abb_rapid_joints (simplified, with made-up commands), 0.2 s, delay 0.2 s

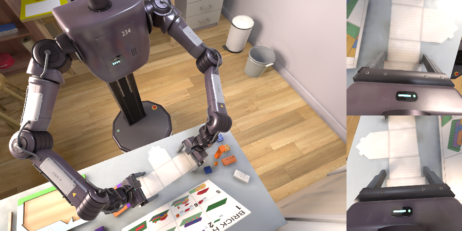R joints 52 47 -63 68 -66 17 -164, 540 -206 16, 5 64 -76, 100 -7 0, 104. L joints 62 18 -72 59 -68 0 27, 556 -5 15, -4 -50 -86, -100 8 0, 104. Torso joints 676. Base. Camera 707 -181 851, -40 29 -87, 61 79 -1
T_ROB_R: MoveAbsJ [52.1,47.2,-63.2,68.0,-66.2,17.0,-163.9], v10, fine, tool0;
T_ROB_R: g_MoveTo 103.9;
T_ROB_L: MoveAbsJ [62.0,17.8,-71.8,58.6,-67.7,-0.4,26.6], v10, fine, tool0;
T_ROB_L: g_MoveTo 103.9;
Set_torso [675.5];
Set_base [0.0,0.0,0.0];

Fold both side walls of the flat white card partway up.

T_ROB_R: MoveAbsJ [52.1,47.2,-63.3,68.0,-66.2,17.0,-163.9], v10, fine, tool0;
T_ROB_R: g_MoveTo 86.9;
T_ROB_L: MoveAbsJ [62.0,17.7,-71.9,58.4,-67.7,-0.3,26.5], v10, fine, tool0;
T_ROB_L: g_MoveTo 87.0;
Set_base [0.0,0.1,0.0];
